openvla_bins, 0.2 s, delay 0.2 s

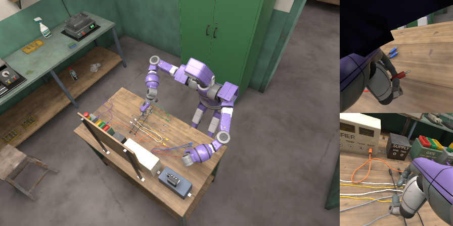R -197 24 1833, 19 73 65, -88 42 -22, 11, tips 17 28 106, 18 66 108, 7 44 74, -10 40 66. L 170 353 1645, 20 59 78, 5 79 -61, 0, tips 18 -36 105, 19 -56 107, 7 -45 63, -10 -42 56. Base. Camera 2427, -8 -58 -81

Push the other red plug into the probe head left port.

128 128 128 128 128 128 30 128 128 128 128 128 128 128 128 128 128 128 128 129 131 126 122 112 105 0 128 128 128 128 128 128 128 128 128 128 128 128 128 128 128
